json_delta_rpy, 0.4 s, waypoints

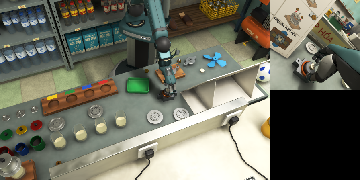R 554 413 869, 1 -1 -100, 77 64 1, 49, tips 15 15 125, 24 78 125, 6 79 125. Base. Camera 1288 557 1784, -56 -26 -79, -41 91 0

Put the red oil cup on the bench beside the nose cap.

{"arm": {"position": {"x": -0.5, "y": 0.0, "z": 80.7}, "rotation": {"roll": 0.5, "pitch": 0.8, "yaw": -0.8}, "grip": 0.54, "thumb": {"thumb_x": 0.1, "thumb_y": -2.0, "thumb_z": 0.0}, "index": {"index_x": -0.3, "index_y": 1.6, "index_z": 0.0}, "middle": {"middle_x": 0.3, "middle_y": 1.5, "middle_z": -0.1}}}
